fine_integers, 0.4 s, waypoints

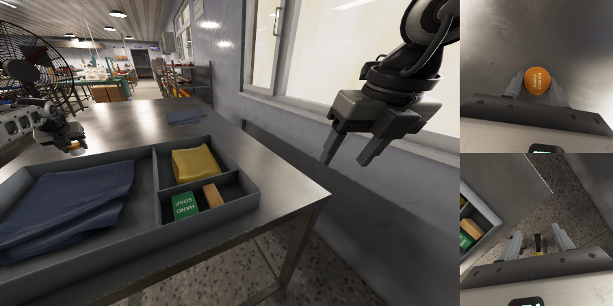R 413 -158 172, 20 3 -98, 12 -99 0, 60. L 547 707 44, 40 40 -82, 70 -71 0, 48. Base. Head 10 30. Camera 129 16 327, 85 15 -50, 17 -98 0
41269,-15795,17160,-31039,-1796,-3172,6017,54717,70748,4364,-25936,-10631,-8032,4752,0,0,0,1754,5246

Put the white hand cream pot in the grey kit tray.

41288,-15801,17146,-31039,-1796,-3171,6017,51755,66073,9442,-26442,-9677,-8304,4365,1,-5,-1,1755,5240
